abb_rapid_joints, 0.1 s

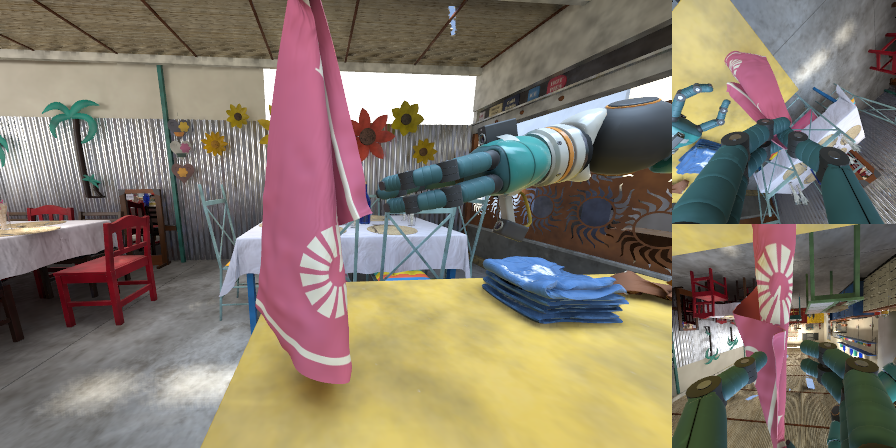R joints 61 69 -52 105 -29 40 17, 459 -66 1089, 7 97 -24, -100 7 -1, 36, tips 0 -27 146, 12 26 147, -12 26 147. L joints 137 40 -79 78 101 -103 -65, 472 32 1317, 46 15 -88, 55 72 42, 0, tips 0 1 145, 12 -2 147, -12 -4 147. Torso joints 485. Base. Head 0 10. Camera 201 0 1098, 98 0 -17, 0 -100 0
T_ROB_R: MoveAbsJ [61.4,68.6,-52.4,104.9,-29.1,40.4,16.8], vmax, fine, tool0;
T_ROB_R: g_MoveTo 36.0;
T_ROB_R: Set_thumb [0.0,-27.3,145.5];
T_ROB_R: Set_index [11.5,25.7,146.7];
T_ROB_R: Set_middle [-11.5,25.9,146.9];
T_ROB_L: MoveAbsJ [136.6,40.2,-78.6,77.9,100.6,-103.4,-65.5], vmax, fine, tool0;
T_ROB_L: g_MoveTo 0.0;
T_ROB_L: Set_thumb [0.0,1.2,144.9];
T_ROB_L: Set_index [11.5,-1.7,146.8];
T_ROB_L: Set_middle [-11.5,-4.1,146.9];
Set_torso [484.6];
Set_base [0.0,0.0,0.0];
Set_head [0.0,10.0];

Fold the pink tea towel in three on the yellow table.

T_ROB_R: g_MoveTo 36.1;
T_ROB_R: Set_thumb [0.0,-27.4,145.5];
T_ROB_R: Set_index [11.5,25.8,146.6];
T_ROB_R: Set_middle [-11.5,26.0,146.8];
T_ROB_L: Set_thumb [0.0,-23.5,128.9];
T_ROB_L: Set_index [11.5,18.7,135.4];
T_ROB_L: Set_middle [-11.5,15.9,136.0];
Set_base [0.2,0.1,0.0];
